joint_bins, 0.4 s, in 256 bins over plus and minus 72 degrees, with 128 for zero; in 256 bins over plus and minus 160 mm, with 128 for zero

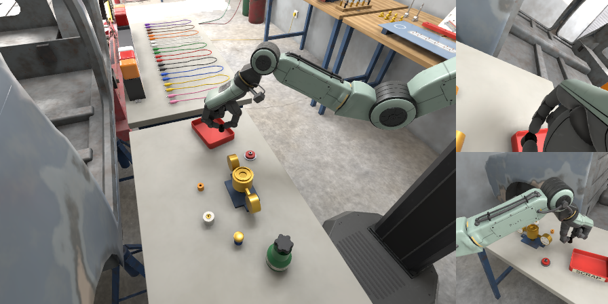R joints 42 38 71 8 -73 -13, 648 -456 107, -1 1 -100, 87 -49 -1, 5, tips 23 37 129, 25 69 131, 8 54 76, -14 51 67. Torso joints 705. Camera 879 115 642, -28 -63 -73, -91 41 0

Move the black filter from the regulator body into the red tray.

134 140 98 124 146 133 0 127 129 127 128 128 128 128 128 128 128 128 128 128
